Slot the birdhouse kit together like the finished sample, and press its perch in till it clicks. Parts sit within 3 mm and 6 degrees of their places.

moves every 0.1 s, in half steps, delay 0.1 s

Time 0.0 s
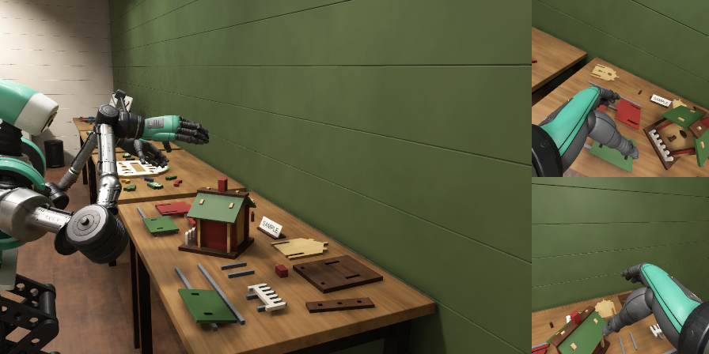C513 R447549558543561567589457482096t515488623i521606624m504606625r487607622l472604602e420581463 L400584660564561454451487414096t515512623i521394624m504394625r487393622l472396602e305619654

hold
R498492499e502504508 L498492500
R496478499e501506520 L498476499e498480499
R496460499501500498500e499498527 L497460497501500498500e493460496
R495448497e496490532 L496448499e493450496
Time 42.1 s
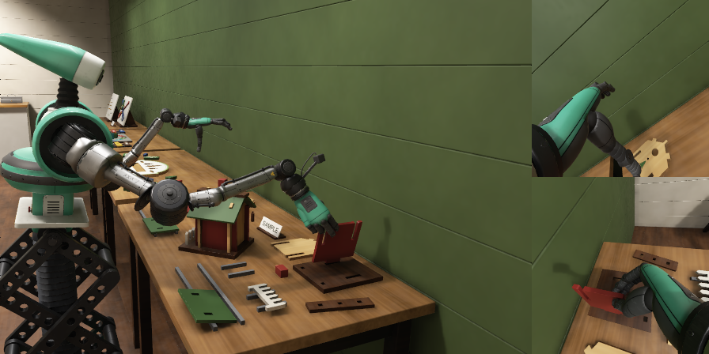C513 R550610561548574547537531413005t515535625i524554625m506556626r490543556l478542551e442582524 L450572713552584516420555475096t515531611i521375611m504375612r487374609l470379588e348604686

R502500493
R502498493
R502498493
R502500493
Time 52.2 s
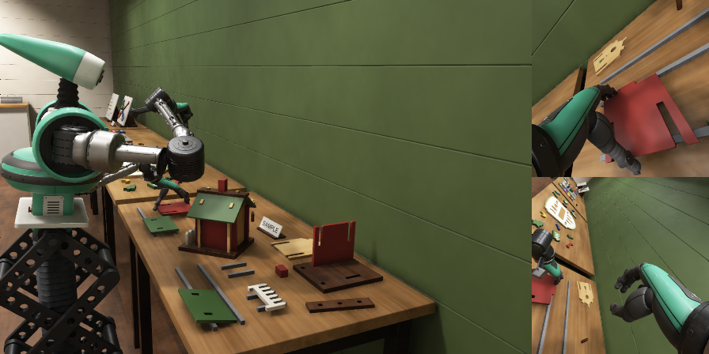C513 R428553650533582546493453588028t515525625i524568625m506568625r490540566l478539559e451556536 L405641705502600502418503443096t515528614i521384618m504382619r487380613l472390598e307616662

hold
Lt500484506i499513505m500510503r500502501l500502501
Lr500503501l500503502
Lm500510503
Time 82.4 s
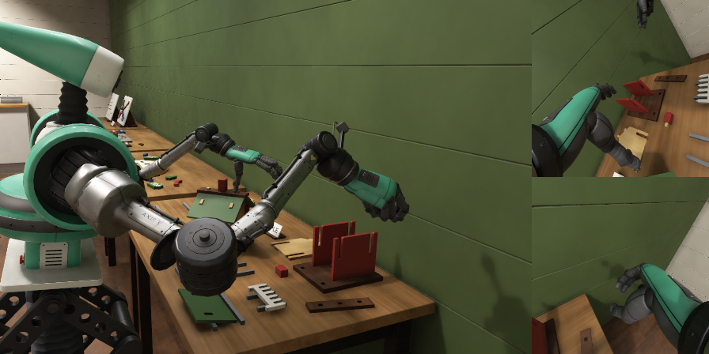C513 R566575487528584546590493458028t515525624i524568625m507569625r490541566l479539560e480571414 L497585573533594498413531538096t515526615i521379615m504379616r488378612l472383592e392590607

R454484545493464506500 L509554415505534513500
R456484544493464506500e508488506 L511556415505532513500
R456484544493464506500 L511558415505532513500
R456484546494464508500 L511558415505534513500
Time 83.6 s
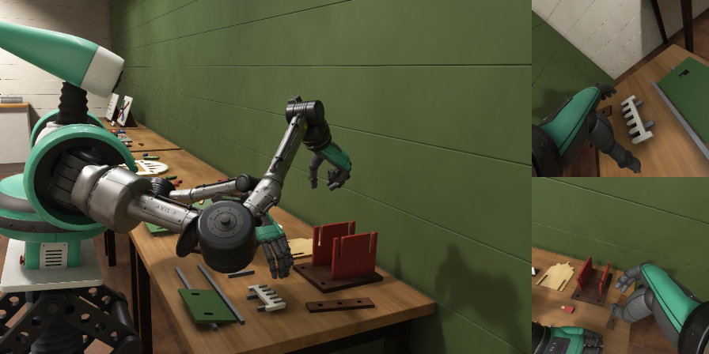C513 R535566516481592535593506535028t515525624i524568625m507569625r490541566l479539560e488567427 L502625518502600498455503589096t515527614i521379614m504378616r488378612l472383592e421595581

R488496509 L500520485500500500500
R495496503500498500500 L499506496
hold
hold
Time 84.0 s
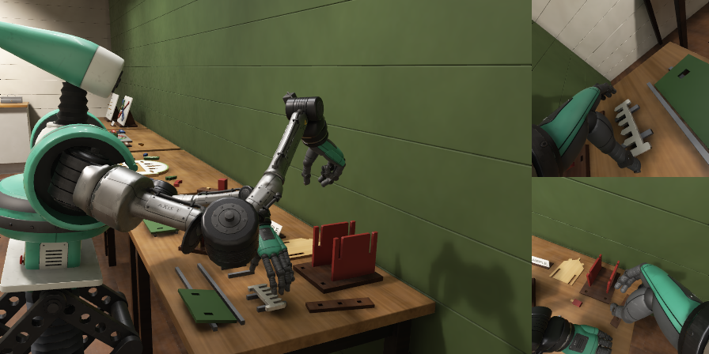C513 R532565519477592532590508543028t515525624i524568625m507569625r490541566l479539560e488567430 L503630514501600498457502590096t515527614i521379614m504378616r488378612l472383592e422596577

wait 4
R500500500
hold
R500500502 L499500502
hold
hold
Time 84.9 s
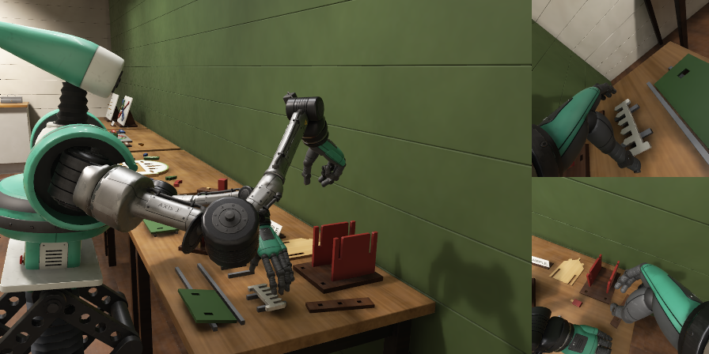C513 R532565519477592532590508543028t515525624i524568625m507569625r490541566l479539560e488567430 L503630514501600498457502590096t515527614i521379614m504378616r488378612l472383592e422596577

L500498500
L500502500
L500518498498502499500
L500536498496502499500
L500538498
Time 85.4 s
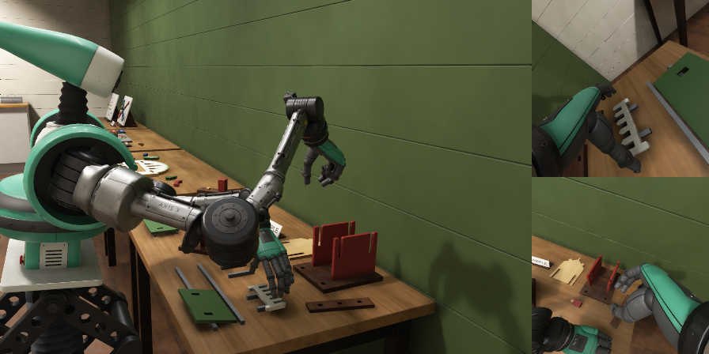C513 R532565519477592532590508543028t515525624i524568625m507569625r490541566l479539560e488567430 L502633514502600497458503591096t515527614i521379614m504378616r488378612l472383592e422597577

L501532498498500499500
L500530498
L500524498
L500514500
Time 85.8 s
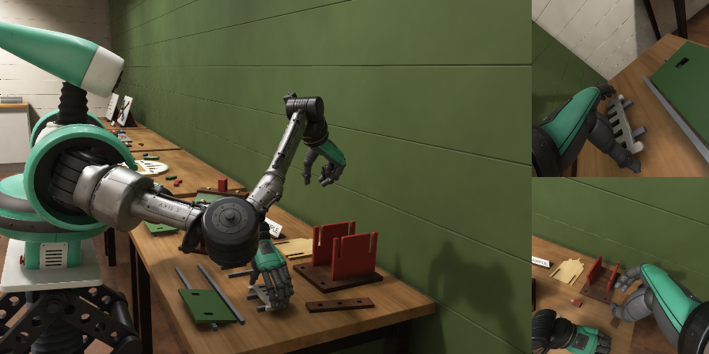C513 R533565519477592532590508543028t515525624i524568625m507569625r490541566l479539560e488567430 L503640513502600495458505591096t515527614i521379614m504378616r488378612l472383592e420599576

hold
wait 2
Lt500496503i500504503m500506504r500505504l500505505
Lt500495503
Li500504503m500506504r500505504l500505504
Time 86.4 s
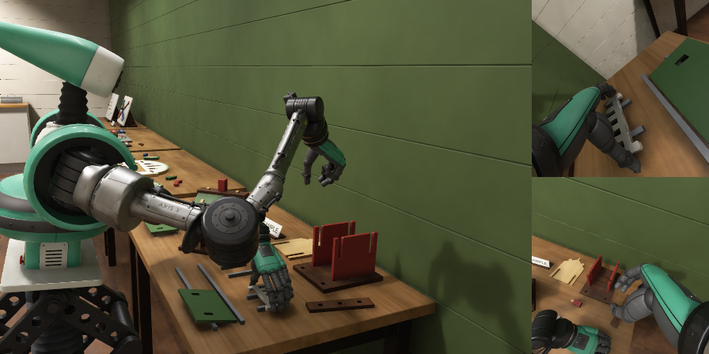C513 R532565519477592532590508543028t515525624i524568625m507569625r490541566l479539560e488567430 L503641513502600495458505591096t515527615i521380615m504379617r488379613l472384593e419600575

Li500504503m500505503r500506504l500506504
Li500504503m500505503r500506503l500508505
Lt500503499i500505503m500501500r500506503l500507504
Lt500498501i500501500m500501500l499497498
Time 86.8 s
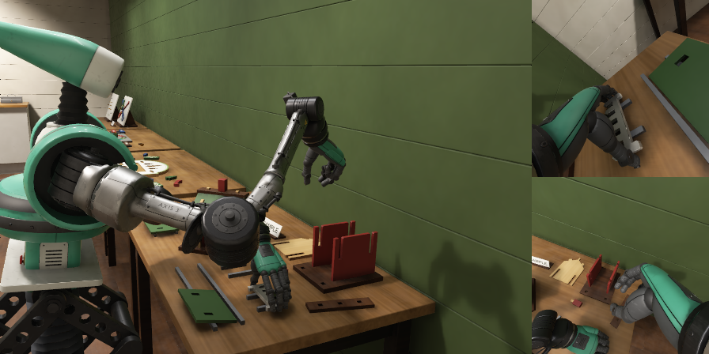C513 R532565519477592532590508543028t515525624i524568625m507569625r490541566l479539560e488567430 L503641513502600495458505591096t515523617i521385619m504386621r488386618l473396602e420600575

Lt500491504i500502501m500501500r500501500
Lt500483506i500505501m500504501
Li500506502m500505501r500501500
Lt498488504i500512505m500510503r500503501l500499499
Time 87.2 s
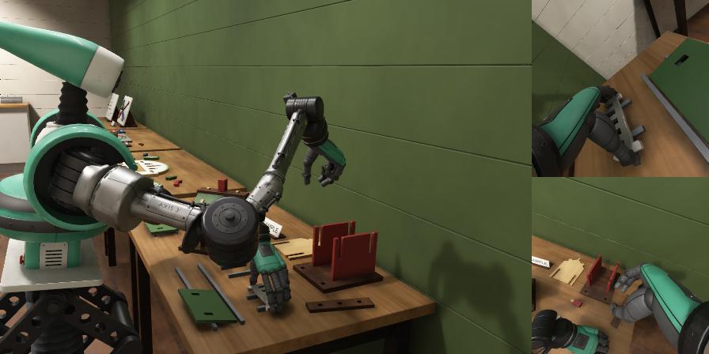C513 R532565519477592532590508543028t515525624i524568625m507569625r490541566l479539560e488567430 L503641514502600495458505591096t516519619i521385619m504386621r488386618l472396602e419600575

Lt497487503
Ll499500500
Ll499498499
hold
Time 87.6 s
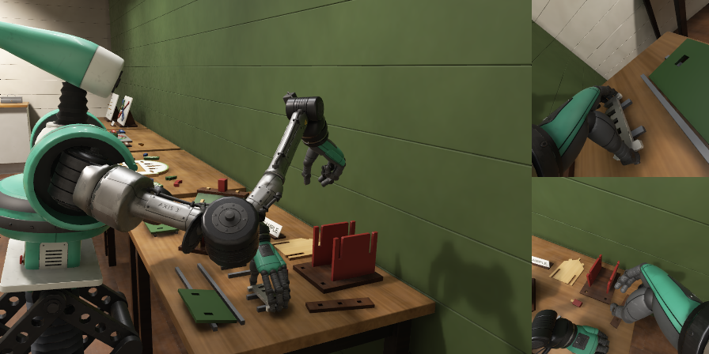C513 R532565519477592532590508543028t515525624i524568625m507569625r490541566l479539560e488567430 L503641513502600495458505591096t516518619i521385619m504386622r487386618l473398604e419600575

hold
L500500500
L500498500
L500496500t497488503r501504501
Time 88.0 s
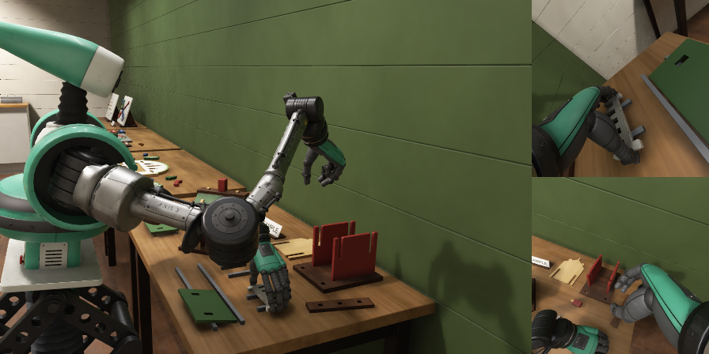C513 R532565519477592532590508543028t515525624i524568625m507569625r490541566l479539560e488567430 L503641513502600495458505591096t516518620i521385619m504386622r487386618l472396603e419600575

L500494500
L500492500
L500486500
L500478500
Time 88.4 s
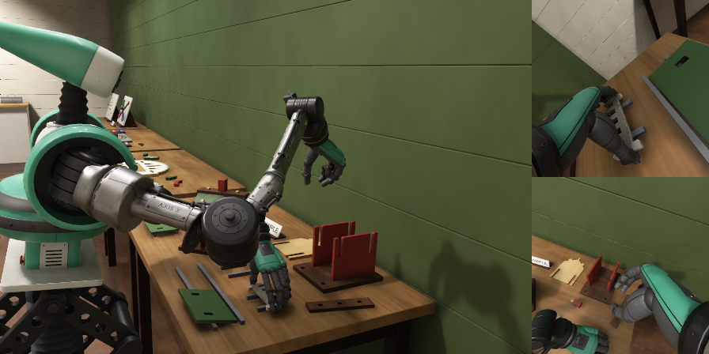C513 R533565519477592532590508543028t515525624i524568625m507569625r490541566l479539560e488567430 L503640514502600495458505591096t516518619i521385619m504386622r488386618l472396603e420599576

L502464500
L507448502t496488503
L515432502504502493500
L520426505514506482500
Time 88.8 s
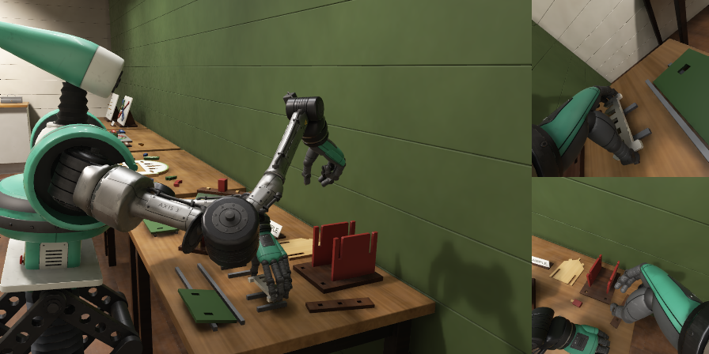C513 R532565519477592532590508543028t515525624i524568625m507569625r490541566l479539560e488567430 L503633514502600495458505591096t515518619i521385620m504386622r488386618l472396603e421597577

L522428505521506476500
L521440503522506474500
L519450503520508472500
L517458504522508472500t498489503i499511504
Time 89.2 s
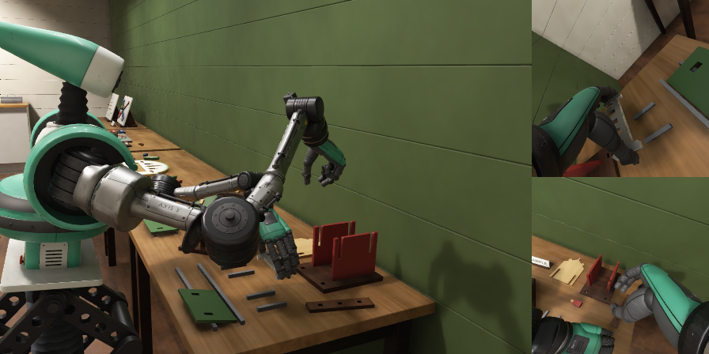C513 R532565519477592532590508543028t515525624i524568625m507569625r490541566l479539560e488567430 L509618515518598508462500592096t514518619i521385620m504386622r488386618l472396603e426591578

L517462504522506472500
L517464504522506472500
L515468502522508472500
L515470502522508472500
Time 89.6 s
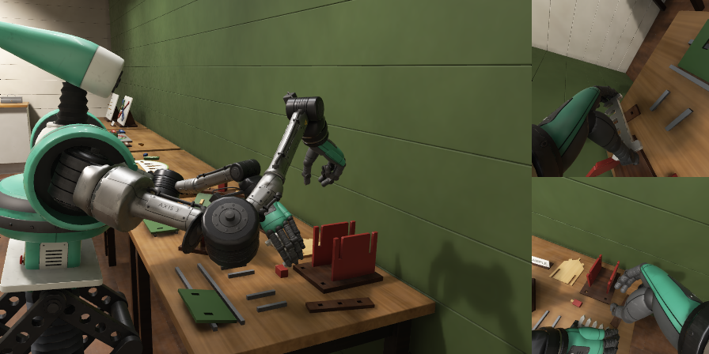C513 R532565519477592532590508543028t515525624i524568625m507569625r490541566l479539560e488567430 L514609517539590522466492594096t514519619i521385620m504386622r488386618l472396603e427587580

L516472504522508472500
L516472504522508472500
L516474504522506472500t499489503i500510504r500505502
L516472504519506470500
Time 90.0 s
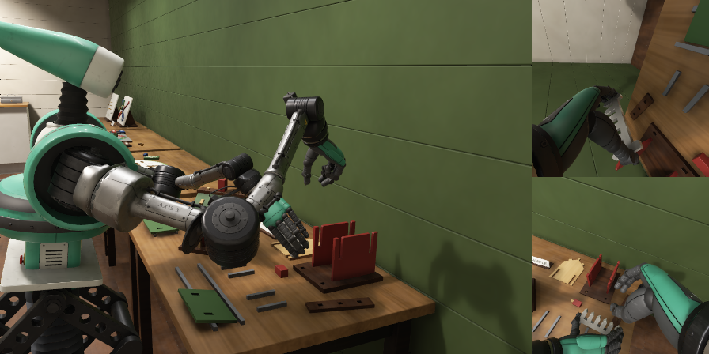C513 R532565519477592532590508543028t515525624i524568625m507569625r490541566l479539560e488567430 L518602518558575532469483594096t514519619i521385620m504386622r488386618l472396603e428584582

L516474504520508472500
L516476504522508472500
L514478505522506472500
L514478505522506472500
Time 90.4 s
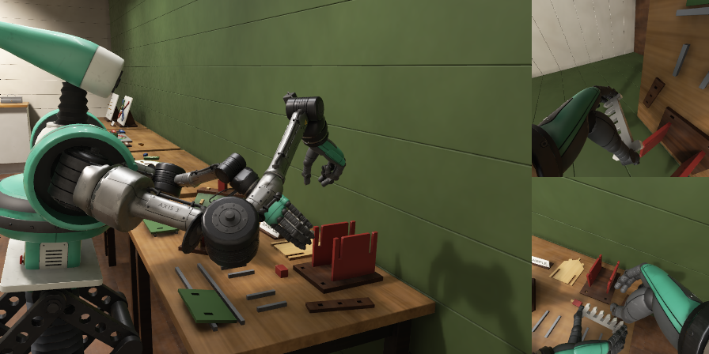C513 R532565519477592532590508543028t515525624i524568625m507569625r490541566l479539560e488567430 L522596519574555539470475592096t515519619i521385620m504387622r488387618l472396603e428583583

L516480504522508472500
L516480504522508472500
L516480504522508472500
L516482504520506472500
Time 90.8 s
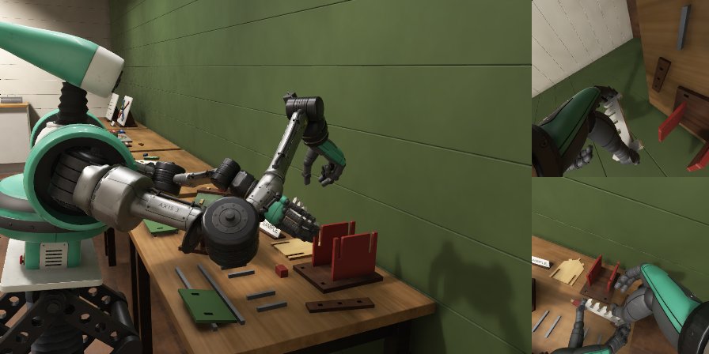C513 R532565519477592532590508543028t515525624i524568625m507569625r490541566l479539560e488567430 L526591520585531542468467589096t515519619i521385620m504387622r488387618l472396603e428582585

L514484505517506477500t498490502i499510503m501510502r500506502
L509490504512504484500
L505492503508502490500
hold
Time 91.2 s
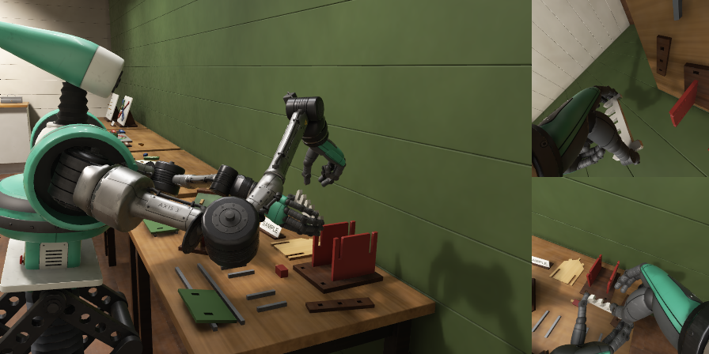C513 R533565519477592532590508543028t515525624i524568625m507569625r490541566l479539560e488567430 L529586521590511541466461586096t516518619i521385619m504387622r487387618l472396603e427582586

hold
hold
L500500500
hold
Lt496491502i500510504m501511503
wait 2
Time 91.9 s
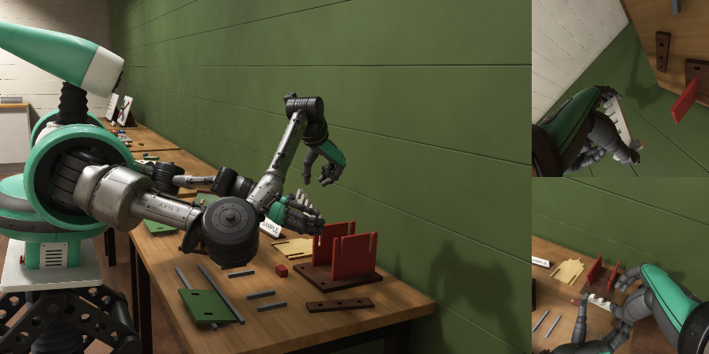C513 R533565519477592532590508543028t515525624i524568625m507569625r490541566l479539560e488567430 L529586521591509541465461585096t516518619i521385619m504387622r487387618l472396603e427582586

R489514507498496499500
R479532514497494495500
R477542516499494494500
R481544515499496496500
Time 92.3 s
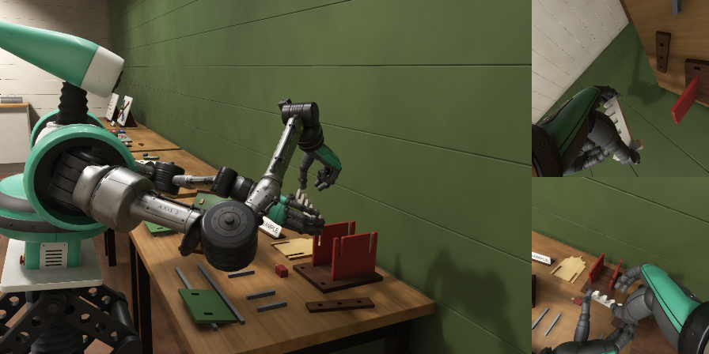C513 R530569521478593530589506545028t515525624i524568625m507569625r490541566l479539560e488568430 L529586521591509541465461585096t516519619i521385619m504387623r487387618l472396603e427582586

R485542514 Lt495490502r501507502
R489540513500498498500
R491536513e495510495
R492532510e497506495
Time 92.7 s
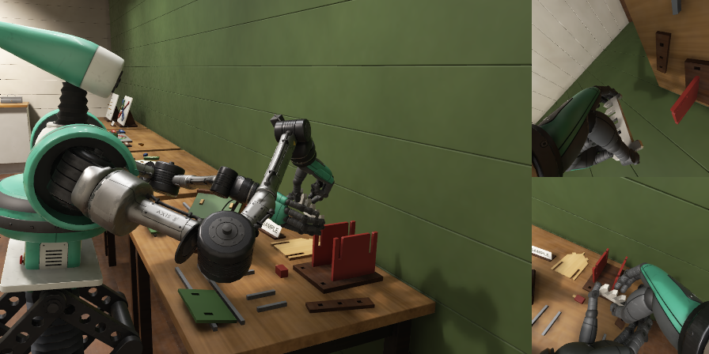C513 R527578524479593530588505547028t515525624i524568625m507569625r490541566l479539560e486573428 L529586521591509541465461585096t515518619i521385619m504387623r488387618l472396603e427582586

R495518505
hold
hold
hold
Rt500502500i500497500m500498500
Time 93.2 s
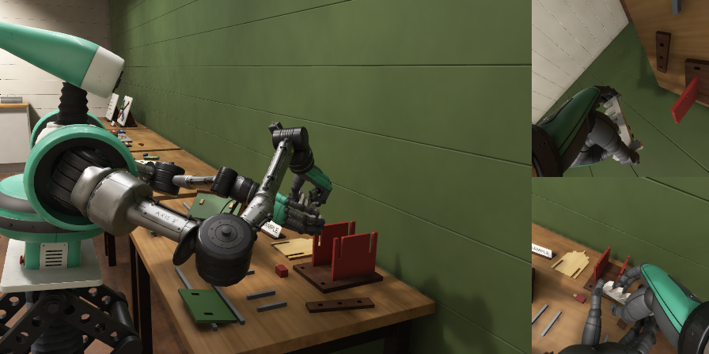C513 R526582525479593530588505547028t515525624i524568625m507569625r490541566l479539560e486574427 L529586521591509541465461585096t515518619i521385619m504387623r488387618l472396603e427582586

Rt500504500i500495500m500496500
Rt500504500m500496500
Rt500504500i500495500m500496500
Rt500504500i500495500m500496500
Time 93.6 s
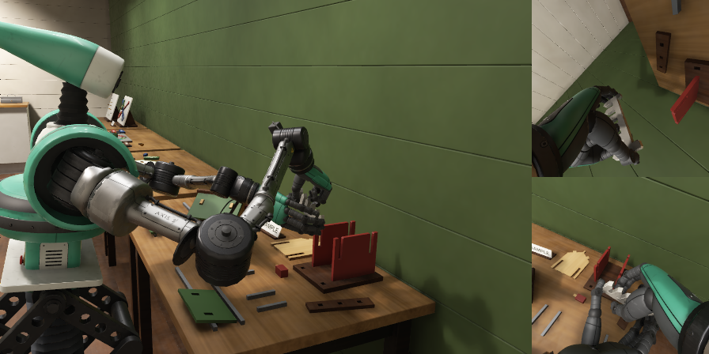C513 R526582525479593530588505547021t515528624i524564625m507565625r490541566l479539560e486574427 L529586521591509541465461585096t515518619i521385619m504387623r488387618l472396603e427582586

Ri500495500m500496500
Rt500503500i500495500m500496500 Lt497491502m500511502r501507503
Rt500504500i500500499m500495500
Ri500501499m500495500
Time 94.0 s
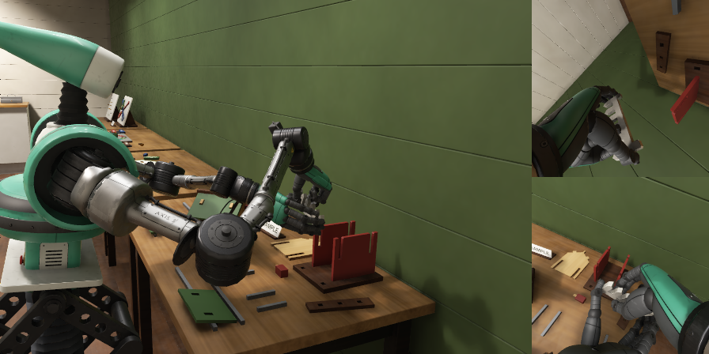C513 R526582525479593530588505547012t515532624i524560626m507560625r490541566l479539560e486574427 L529586521591509541465461585096t515519619i521385619m504387623r488387618l472396603e427582586

Rt500504500m499500500 Lr500509503
Rt499504500i500501500
Rt499504500i500501500m500501499
Rt500504500
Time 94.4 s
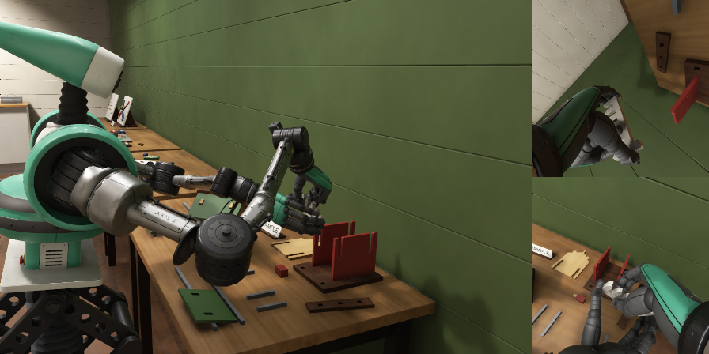C513 R526582525479593530588505547009t515537624i524561625m506561626r490541566l479539560e486574427 L529586521591509541465461585096t515519619i521385619m504387623r487387619l472396603e427582586

Rt500500499m500499500
Rt501506497i499497499m500495498r500500499l500500499
Rt501513495i499493499m499491497r500500497l500500497
Rt502518493i498491497m499489495
Rr500500497
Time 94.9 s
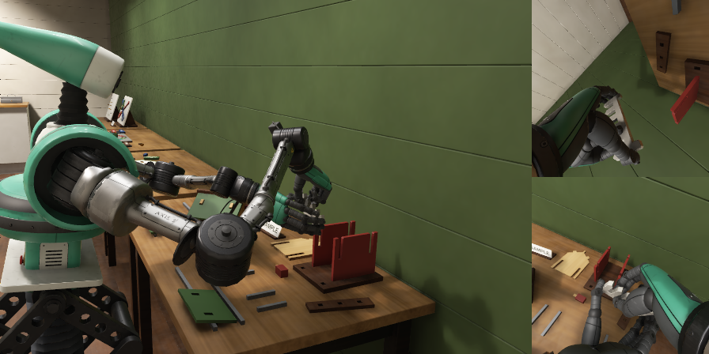C513 R526582525479593530588505547006t515539623i523560625m506560625r490541565l479539559e486574427 L529586521591509541465461585096t516519619i521386619m504387623r487387619l472396603e427582586

Ri499493497r500500497l501500498
Rl501501498
Rm500491496r500500497l501501498
Rr500500497l500500498 Lt497493502i501507503m501508502r501507502
Lt499498501i500502501m500503501r500502501
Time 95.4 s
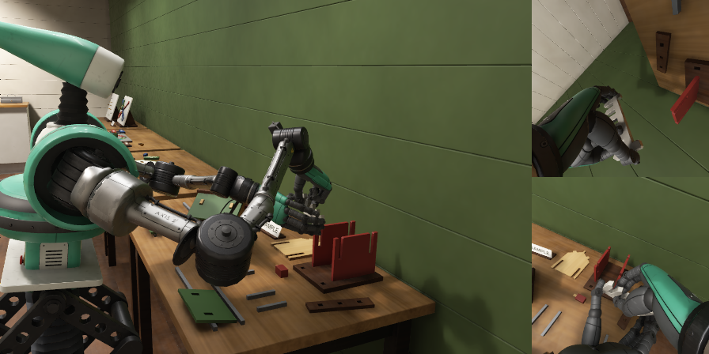C513 R526582525479593530588505547005t515540623i523560624m506559625r490541561l479540555e486574427 L529586521591509541465461585096t516519619i521385619m504387623r487387619l472396603e427582586

Rr500501497l500500498 Lt500501500i500499500m500499500r500499500
Lt500501499i500499499m500499499r500499499l500499499
Lt500501499i500499499m500498499r500498498l500498499
Rr499501498l500501499 Lt499502499i500498498m500498498r500498498l500496498
Lt502505497i500495496m500494495r500493495l500493496
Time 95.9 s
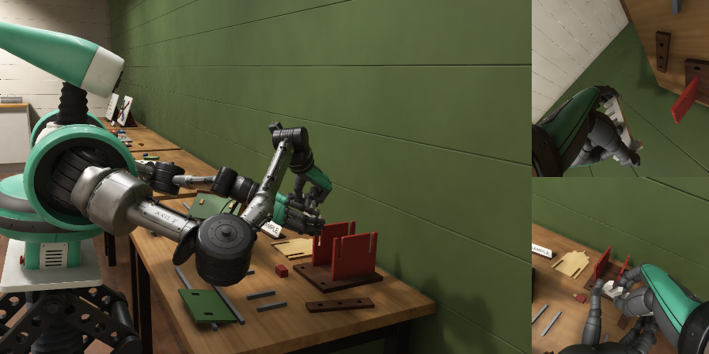C513 R526582525479593530588505547005t515540623i523560624m506559625r490541557l479540552e486574427 L529586521591509541465461585096t516521618i521383618m504384622r487385617l472396603e427582586

Lt503510493i500493494m500492492r500491493l499485488
Lt500507495i500495496m500493494
Lt498503497m500497497
hold
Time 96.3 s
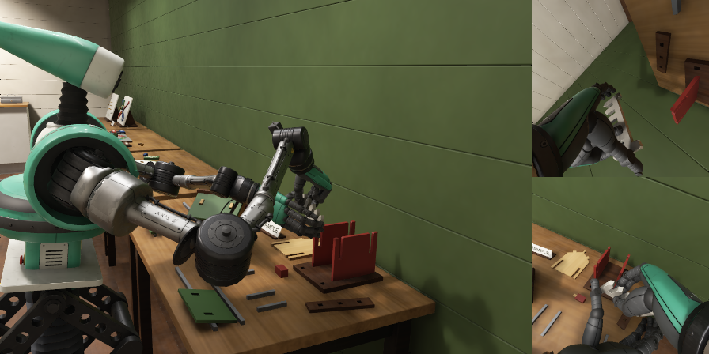C513 R526582525479593530588505547005t515540623i523560624m506559625r490542556l478541552e486574427 L529586521591509541465461585096t517530613i521377613m504376614r487376611l471382591e427582586

Ll500499499
hold
Li500501500r500501500
L496498499e501494504
L481498490
L463496485
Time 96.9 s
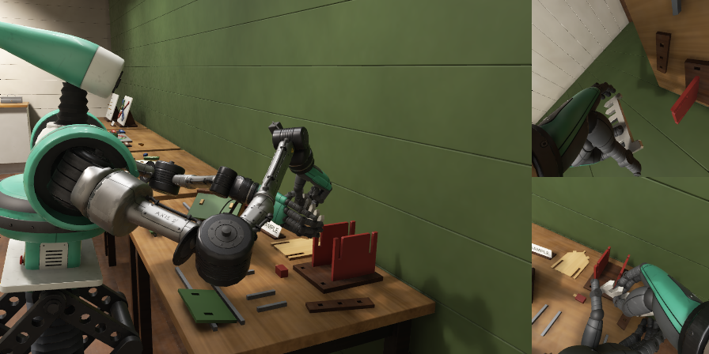C513 R526582525479593530588505547005t515540623i523560624m506559625r490542556l478541552e486574427 L529586521591509541465461585096t515530613i521378613m504377614r487377610l471380590e427582587

L443492488
L431490497496498499500
L442488530484490500500
L458486562473484499500
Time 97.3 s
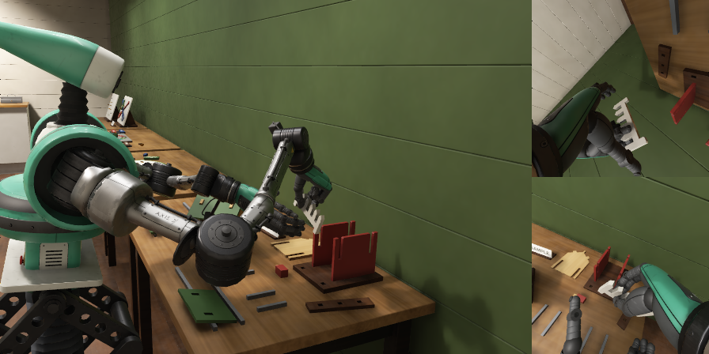C513 R526582525479593530588505547005t515540623i523560624m506559625r490542556l478541552e486574427 L516584519591510541465464586096t515529613i521378613m504377614r487377610l471380590e424584589

L471486573468482498500
L477488572467482498500
L481488569467482500500
L483488569467482500500
